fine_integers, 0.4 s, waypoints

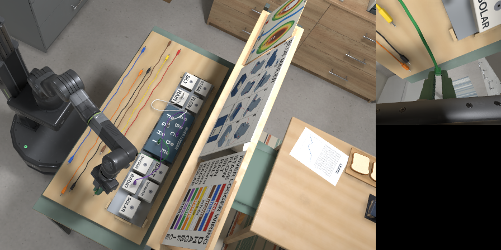R 589 -377 156, -17 -38 -91, 91 -41 0, 11. Base. Camera 859 -644 1667, -4 43 -90, 90 41 16
58887,-37733,15566,23965,15565,-5216,1082,0,0,0

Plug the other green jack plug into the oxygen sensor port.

60181,-33637,18487,27955,13112,-1694,0,0,-4,-3
